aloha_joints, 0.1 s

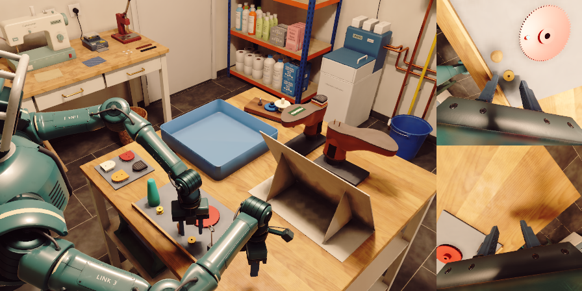R joints 68 44 -63 74 -109 96 47, 551 -322 110, 0 -1 -100, -38 -93 0, 46. L joints 97 -12 -122 64 -68 64 -42, 465 -98 63, 0 1 -100, 93 -36 0, 46. Torso joints 396. Base. Camera 178 -831 985, 37 71 -60, 88 -47 0
[1.687, -0.208, -2.126, 1.112, -1.180, 1.125, -0.738, 0.41, 1.188, 0.766, -1.099, 1.290, -1.896, 1.681, 0.826, 0.42, 0.396, 0.000, 0.000, 0.000]

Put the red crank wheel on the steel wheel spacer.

[1.615, -0.206, -2.103, 1.088, -1.257, 1.128, -0.727, 0.41, 1.188, 0.766, -1.099, 1.291, -1.896, 1.681, 0.826, 0.42, 0.396, 0.000, 0.000, 0.000]
